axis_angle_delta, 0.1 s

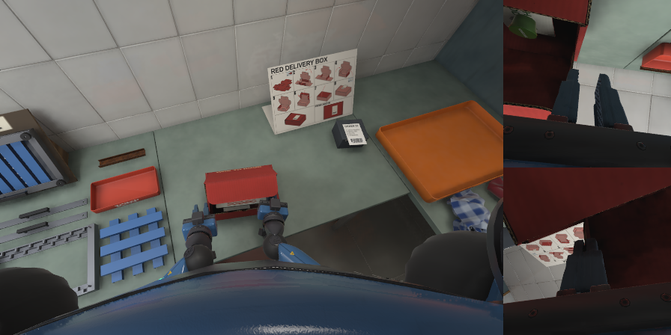R 429 -102 116, 96 -7 -29, 13 98 17, 2. L 361 143 149, 81 10 -58, -11 99 0, 22. Base. Head -5 61. Camera 94 -5 888, 49 -4 -87, -8 -100 0

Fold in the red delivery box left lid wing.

right position: 0.1 -0.1 -0.4; rotation: 0.21 0.98 0.06 1.2; gripper: 0.1
left position: 0.0 2.5 1.3; rotation: -0.08 0.99 -0.14 6.6
base: 0.0 0.0 0.0
